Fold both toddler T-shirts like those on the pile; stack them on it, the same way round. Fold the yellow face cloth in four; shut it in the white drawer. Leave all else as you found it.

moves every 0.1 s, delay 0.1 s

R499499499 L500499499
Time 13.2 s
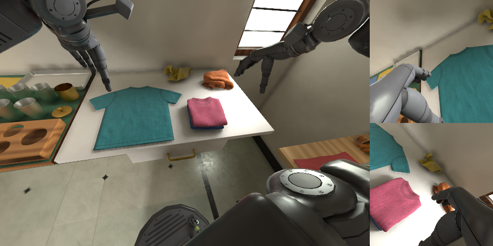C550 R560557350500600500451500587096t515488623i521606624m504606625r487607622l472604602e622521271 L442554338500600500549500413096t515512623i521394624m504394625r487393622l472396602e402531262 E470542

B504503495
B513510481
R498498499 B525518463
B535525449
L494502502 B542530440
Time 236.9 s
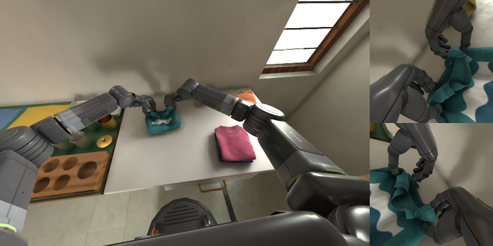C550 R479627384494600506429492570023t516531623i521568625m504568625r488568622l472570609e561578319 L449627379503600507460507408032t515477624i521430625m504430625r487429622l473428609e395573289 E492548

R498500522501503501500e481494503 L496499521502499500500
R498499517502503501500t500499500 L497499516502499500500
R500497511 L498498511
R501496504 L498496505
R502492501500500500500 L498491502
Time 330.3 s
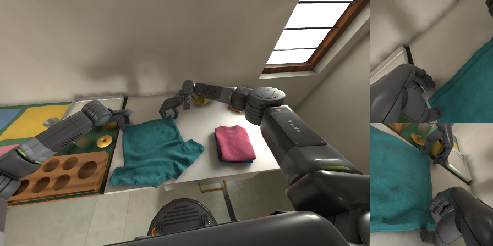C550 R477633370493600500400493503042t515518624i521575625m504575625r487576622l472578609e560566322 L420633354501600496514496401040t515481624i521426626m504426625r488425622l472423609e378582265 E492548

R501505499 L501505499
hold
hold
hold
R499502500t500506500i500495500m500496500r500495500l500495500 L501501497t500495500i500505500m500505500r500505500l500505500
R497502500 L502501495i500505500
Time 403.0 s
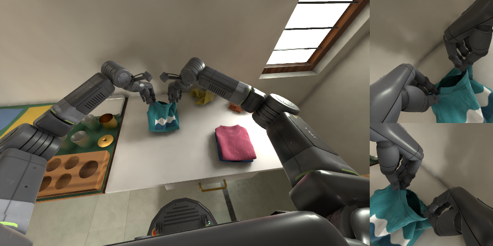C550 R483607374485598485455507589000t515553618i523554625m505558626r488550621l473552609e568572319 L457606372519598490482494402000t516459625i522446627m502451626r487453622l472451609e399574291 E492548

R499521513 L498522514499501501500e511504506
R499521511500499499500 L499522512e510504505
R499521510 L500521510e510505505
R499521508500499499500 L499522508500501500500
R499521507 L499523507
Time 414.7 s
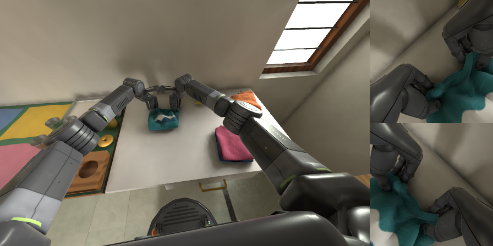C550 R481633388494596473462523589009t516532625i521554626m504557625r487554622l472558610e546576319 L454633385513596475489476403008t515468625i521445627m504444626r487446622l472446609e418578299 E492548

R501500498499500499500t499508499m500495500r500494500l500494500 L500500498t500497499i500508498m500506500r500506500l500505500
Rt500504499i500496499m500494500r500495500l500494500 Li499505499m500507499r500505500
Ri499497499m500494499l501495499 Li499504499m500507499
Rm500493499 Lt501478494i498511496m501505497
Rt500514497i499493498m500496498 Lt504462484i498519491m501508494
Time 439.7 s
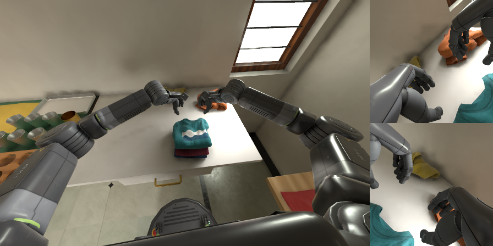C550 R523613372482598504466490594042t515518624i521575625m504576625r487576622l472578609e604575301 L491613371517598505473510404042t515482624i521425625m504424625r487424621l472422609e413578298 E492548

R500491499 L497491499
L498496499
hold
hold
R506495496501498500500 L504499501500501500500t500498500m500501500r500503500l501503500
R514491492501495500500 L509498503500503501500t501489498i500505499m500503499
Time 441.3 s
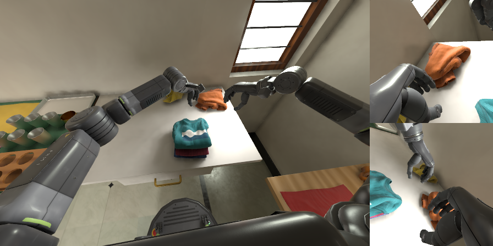C550 R554594357482598507435483574042t515518624i521575625m504576625r487576622l472578609e627561276 L512609380510599504449509414035t515478624i521428626m504428625r487427621l473425609e435570305 E492548

R509493494501496500500 L506498503
R503497498
hold
hold
hold
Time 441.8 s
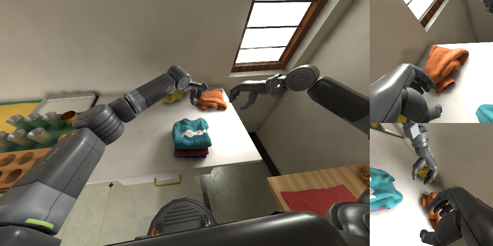C550 R557593356482598507433482572042t515518624i521575625m504576625r487576622l472578609e628560273 L514609381509599505448509415035t515478624i521428626m504428625r487427621l473425609e438569306 E492548

B504500500
B515499500
B527497499
B532496499
B528497500
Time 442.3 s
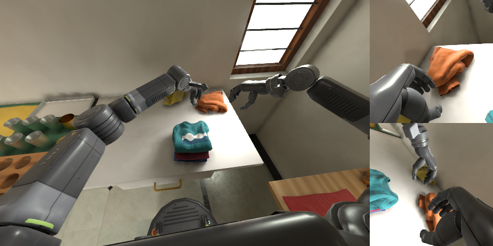C550 R557592357482598507433482572042t515518624i521575625m504576625r487576622l472578609e628560275 L514609382509599505448509415035t515478624i521428626m504428625r487427621l473425609e438570307 E492548

B514499500
hold
hold
hold
hold
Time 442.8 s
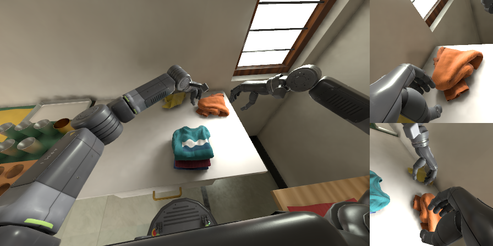C550 R557592356482598508433482572042t515518624i521575625m504576625r487576622l472578609e628559274 L514608381509599505448509415035t515478624i521428626m504428625r487427621l473425609e437570307 E492548

hold
hold
hold
hold
hold
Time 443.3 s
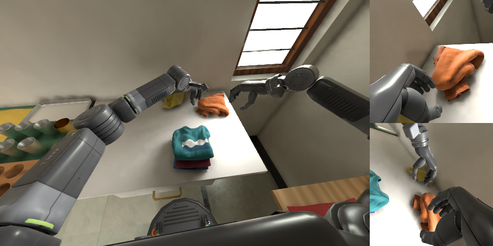C550 R557593356482598507433482572042t515518624i521575625m504576625r487576622l472578609e628560273 L514609381509599505448509415035t515478624i521428626m504428625r487427621l473425609e438569305 E492548

hold
L502504501500501500500
L505509502500502501500e510498501
L508516503501504502500e515497502
L510519505501505502500e519495501
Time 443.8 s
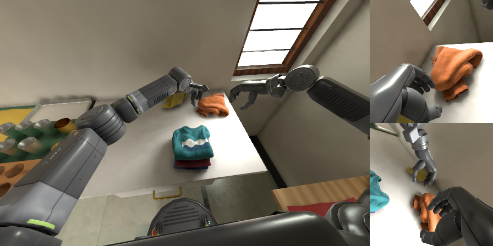C550 R557593356482598507433482572042t515518624i521575625m504576625r487576622l472578609e628560273 L516612382508600505445508417035t515478624i521428626m504428625r487427621l473425609e441569306 E492548

L512522506501506502500e525497500
L512521506501505502500
L509517505501504502500
L507513503501503502500
L503506502501502501500
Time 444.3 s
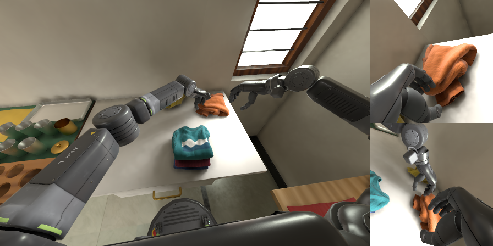C550 R557593356482598507433482572042t515518624i521575625m504576625r487576622l472578609e627560273 L521623386504600505438507422035t515478624i521428626m504428625r487427621l473425609e452570305 E492548

hold
hold
hold
hold
L496500496t500498500i500504499m500502500r500502500l500503500
L494501493t500496500m500501500r500504500l500504500
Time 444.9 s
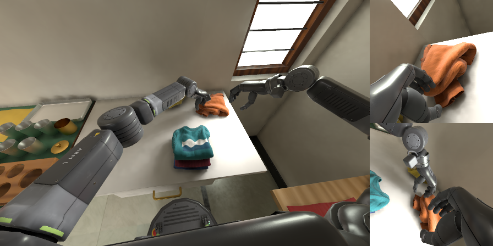C550 R557593356482598507433482572042t515518624i521575625m504576625r487576622l472578609e628560274 L521623386504600505438507422035t515478624i521428626m504428625r487427621l473425609e453570305 E492548

L491503491501500499500t501482496i500510498m500504499
L490505490t500499500i500499500m500501500
L491507492t501487497i500507499m500505499
L494508494t499507502i500497501m500501501
L498509497t500496500i500503500m500501500
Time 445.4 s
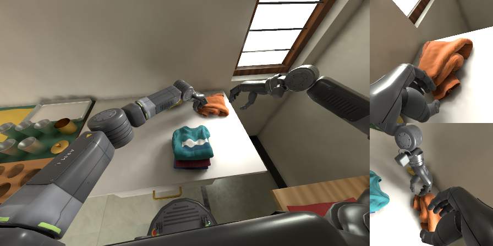C550 R557593356482598507433482572042t515518624i521575625m504576625r487576622l472578609e628560274 L518626383505600506438508422019t516467622i521435624m504432625r487431621l472429609e445573305 E492548

L499511499501500500500t499508502i500496501m500499501
L501512501
L502511502
L504508505
L506505507
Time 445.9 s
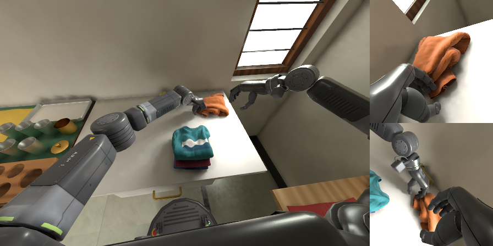C550 R557593356482598507433482572042t515518624i521575625m504576625r487576622l472578609e628560273 L518632383505600507438509422027t515474624i521432625m504431626r487431621l472429609e448576304 E492548

L505504506
L503504502
hold
hold
L499501499
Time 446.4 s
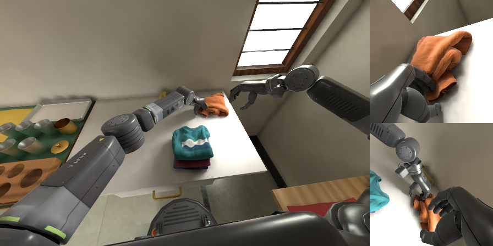C550 R557593356482598507433482572042t515518624i521575625m504576625r487576622l472578609e628560274 L520634386505600507438509422027t515474624i521432625m504431626r487431621l472429609e453576304 E492548

Lt500501500
hold
L499501500t500496500i500504500m500505500r500504500l500505500
L501501501
L501501502i500505500m500506500r500504500l500505500
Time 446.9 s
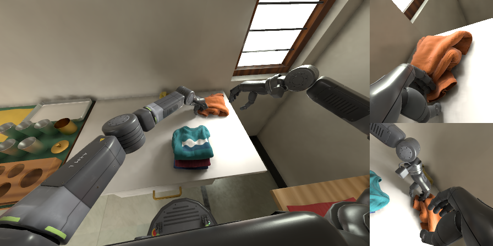C550 R557593356482598507433482572042t515518624i521575625m504576625r487576622l472578609e628560274 L520634386505600507438509422025t515474624i521434625m504434626r487433621l472431609e455576303 E492548

L501501502t500496500i500505500m500506500r500504500l500505500
L501501501t500496500i500504500m500506500r500504500l500505500
L501501501t500496500i500505500m500506500r500504500l500505500
L501501501t500495500i500505500m500506500r500504500l500505500
L500501501t501494500i500505500m500506500r500504500l500505500
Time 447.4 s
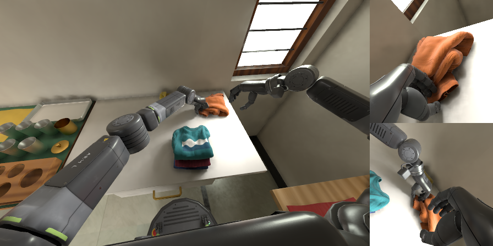C550 R557593356482598507433482572042t515518624i521575625m504576625r487576622l472578609e628560274 L521634387505600507438508422013t515470625i521441625m504442626r487439621l472439609e459575303 E492548

L500501501i500505500m500506500r500504500l500505500
L500501500t500494500i500505500m500506499r500504500l500505500
Lt500494500i500505500m500506499r500504500l500505500
Lt500493499i500505499m500506499r500504500l500505500
Lt500492499i500506499r500504500l501505500
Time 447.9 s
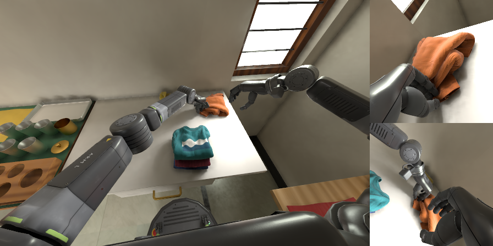C550 R557593356482598507433482572042t515518624i521575625m504576625r487576622l472578609e628560274 L522634388505600507438509422001t515465625i521448626m504451625r487445621l472447609e460575303 E492548

Lt500492500m500502500r500505500
Lr500505500
Lt501486496i499506498m501504498r500505500
Lt504469486i498516493m501509495
L498501499t506456474i497524488m502513492
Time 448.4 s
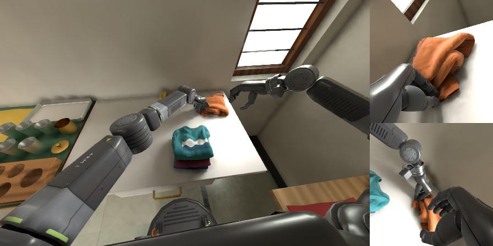C550 R557593356482598507433482572042t515518624i521575625m504576625r487576622l472578609e628560274 L522634388505600507438509422000t514463626i521450626m504451626r487452621l473451609e460575303 E492548

L497498498t507453471i497526486m502514491
L496493497m503513492
L494487495t507459474
L494482492t508465477
L494480491502500500500t508469479e474492506
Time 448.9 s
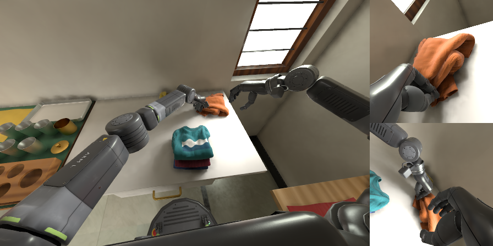C550 R557593356482598507433482572042t515518624i521575625m504576625r487576622l472578609e627560273 L520631387505600507438509422000t513448621i522452625m503454625r487453621l473451609e453574304 E492548

L494480491504500500500
L494481491505500500500
L493481490505501500500t502510504i499499500m501498500r500498500l500499500
L493481490504501500500i499497501m501496501r500496500l500496500
L493482491504500500500m501496500
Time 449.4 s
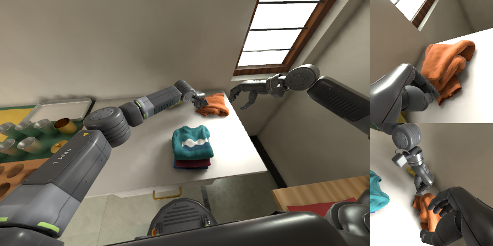C550 R557592356482598507433482572042t515518624i521575625m504576625r487576622l472578609e628560273 L518622383505599514437514423000t513449621i522450626m503453625r487452621l473450609e440570306 E492548

L495484492504500500500t502497499i499507497m501500499
L496489493t502495497i499509497
L497494496501500500500t502494496i499509497m500502499
Lt501497497i499507498m500501499
Lt500502499i500504499m499499500
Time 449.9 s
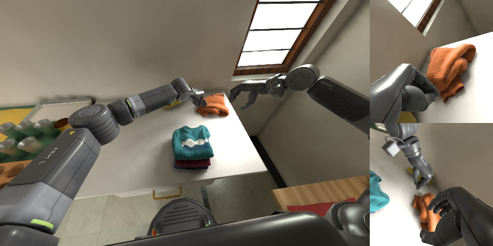C550 R557592356482598507433482572042t515518624i521575625m504576625r487576622l472578609e628560273 L516616380505598519437517424000t514450621i523449626m504452625r487449621l473447609e435569306 E492548

Lt499507501i500499500m499497501
Lt499506501i500499500m499497501
Rt500499500i500501500m500501500r500501500l500501500 Li501500500
R497499501t500497500i500503500m500503500r500503500l500503500 L496495496t498510502i502495501m499493502r500495501l498496501
R494500505500499498500 L490490492t498529504i502479503m497477505r499481503l497484503
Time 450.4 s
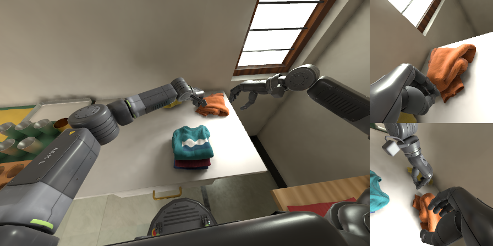C550 R557592356482598507433482572043t515518624i521576625m504576625r487576622l472578609e628560274 L516616380505598519437517424000t514452620i524449626m503452624r487449621l473447609e434569306 E492548

R489501511499498497500 L482484488t498545503i500461502m498459504r499463501l498465500
R485503515499497496500 L475480484t500542500i499462500m499465500r500462499l501465497e470488497
R482506518498496495500 L471478481t501527499m502479498l502478496
R481509518499496495500 L470478478i498489498m503489497l503489496
R479510518499497495500 L470480478t501503500l501494498
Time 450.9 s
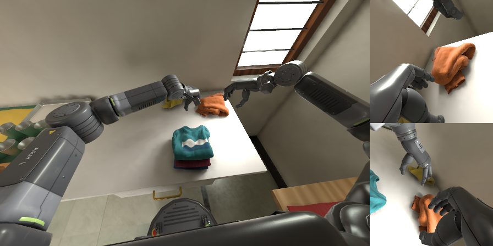C550 R551595363487599504429488569048t515516624i521578625m504579625r487579622l472581609e621564286 L506608373505598519437518424077t513501623i524406627m502410627r487407622l471409608e419565303 E492548

R479511517499497495500 L469482479i498499499
R478512518499497495500 L469485478500501501500t501499501
R477514517499497496500 L469487478t501499501i499501499m500500499
R475516517499497497500 L468487478
R474519516499497497500 L468488479499501500500t501499500i499501499m501500499e468492483
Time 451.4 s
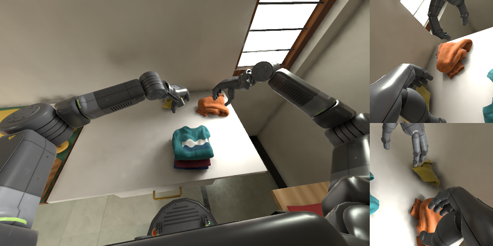C550 R541602372494600501424495565048t515516624i521578625m504579625r487579622l472581609e609568299 L491601363504598520437518425081t514502624i522405626m503406626r487406622l472404607e402562296 E492548

R473522516499498497500 L468489478t501499500e468491481
R471524516500498497500 L467490478499502500500
R470526515500498497500 L467492478
R469529515500497496500 L466493478500501500500
R472527513499498497500e469507516 L471495480500501500500
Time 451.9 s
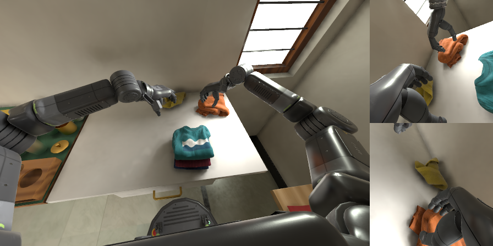C550 R528614381500600499421501562048t515516624i521578625m504579625r487579622l472581609e595573309 L475596352505598519435517426080t515501624i521406625m504406625r487406622l472404607e387559285 E492548

R477522509500498498500 L477496485
R486512505500499499500 L486498490
R494505502
L499499498
hold
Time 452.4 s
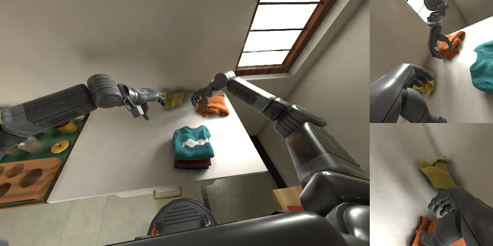C550 R520623384503600497420504560048t515516624i521578625m504579625r487579622l472581609e588575312 L467595347505598519435518426080t515501624i521406625m504406625r487406622l472404607e381559279 E492548

hold
hold
R500499499t500501500i500499500r500499500
R500502499m500499500r500496500l500496500
R500505500499500499500t501512499i500494500m500497500
R499509502498500499500t500502500i500498500m500498500r500498500l500499500
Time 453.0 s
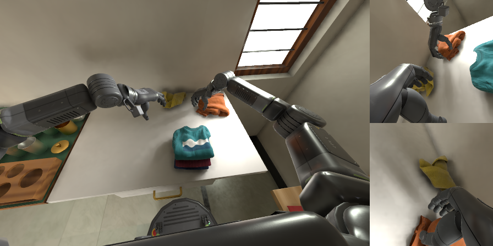C550 R520624385503600497420504560044t515518624i521577625m504578625r487576622l472578609e587575312 L467595347505598519435517426080t515501624i521406625m504406625r487406622l472404607e381559279 E492548

R499512503497500500500t500506500i500496500m500498500r500499500l500499500
R499514503497500500500t501519496i500489498m500493499
R500513503t500501500i500498500m500499500
R502513503t500495500i500502500m500499500
R503512502500500500500t499487502
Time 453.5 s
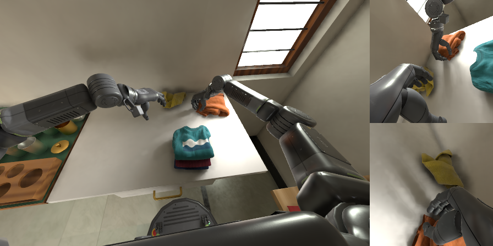C550 R520631386503600493420507560031t516527623i521571625m504574625r487575622l472577609e583578313 L467595347505598519435517426080t515501624i521406625m504406625r487406622l472404607e381559279 E492548

R502510501
R501507500
R500504500
hold
hold
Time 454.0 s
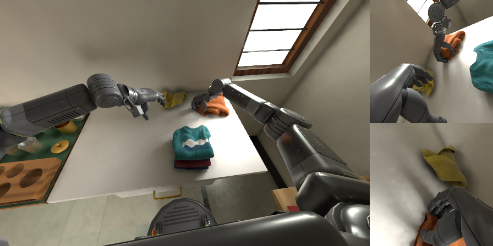C550 R520634387503600493420506560039t515520624i521573625m504574625r487575622l472577609e582580313 L467595347505598519435517426080t515501624i521406625m504406625r487406622l472404607e381559280 E492548

hold
R502500498499500499500t500504500i500498500m500498500r500496500l500497500
R503500497498500498500t500506500i500496500m500496500r500495500l500495500
R503500496498500497500r500495500
R503500497498500497500t500505500i500496500m500496500r500495500l500495500
R503500497498500497500t500504500i500496500m500496500r500495500l500495500
